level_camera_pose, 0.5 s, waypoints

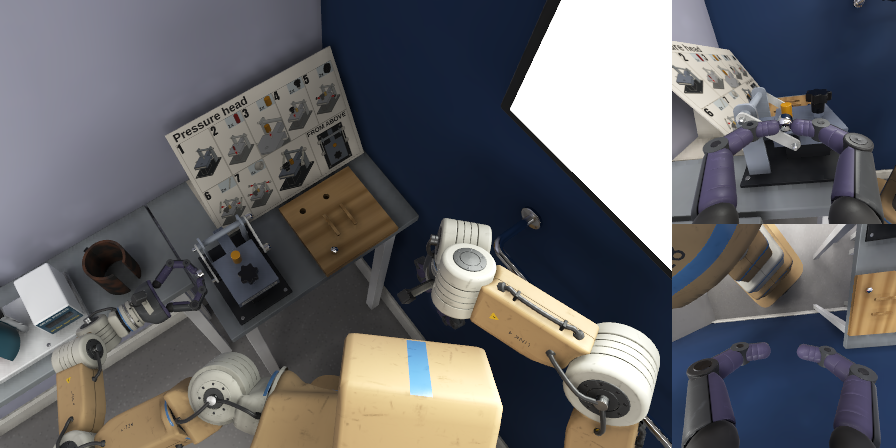R 170 950 281, -1 100 -4, -45 3 89, 28, tips 0 -23 130, 0 22 131. L -287 1127 395, 82 0 57, 57 7 -82, 11, tips 0 15 130, 0 -12 130. Base. Camera 2080, 0 91 41, 100 0 0
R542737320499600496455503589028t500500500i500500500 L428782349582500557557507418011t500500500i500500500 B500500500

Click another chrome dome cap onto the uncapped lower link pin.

R543737320499600496455503589028 L429794346582500557557501418000t500486491i500521486
